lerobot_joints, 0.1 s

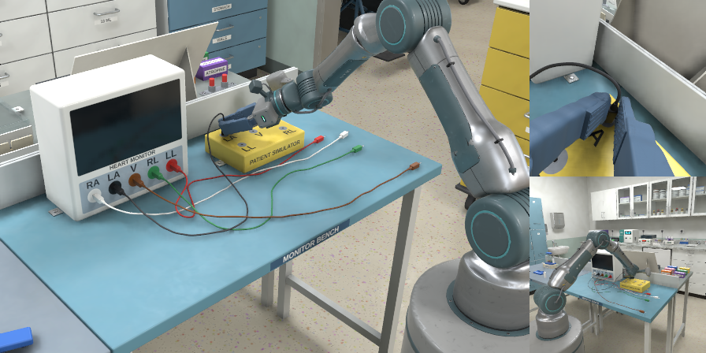R joints -4 44 92 99 40 49, 767 214 75, 55 68 -49, 79 -61 5, 11. Torso joints 48. Base. Camera -603 820 805, 76 -40 -50, -45 -89 3
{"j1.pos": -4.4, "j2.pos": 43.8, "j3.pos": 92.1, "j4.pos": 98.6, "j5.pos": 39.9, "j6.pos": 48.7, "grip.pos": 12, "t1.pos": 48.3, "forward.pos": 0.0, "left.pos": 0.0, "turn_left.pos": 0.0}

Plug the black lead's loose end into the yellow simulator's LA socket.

{"j1.pos": -4.4, "j2.pos": 43.8, "j3.pos": 92.0, "j4.pos": 98.4, "j5.pos": 39.9, "j6.pos": 48.9, "grip.pos": 29, "t1.pos": 48.4, "forward.pos": 0.1, "left.pos": 0.1, "turn_left.pos": 0.0}
